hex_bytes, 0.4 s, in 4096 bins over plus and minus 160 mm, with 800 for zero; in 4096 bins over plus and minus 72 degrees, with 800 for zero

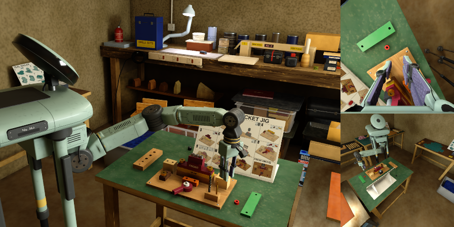R 251 704 1137, -1 100 -1, -87 -1 -50, 28. Base. Camera 1691, 1 36 93, 100 -2 0

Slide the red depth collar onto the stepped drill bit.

90661AB8F808801877B99800800800
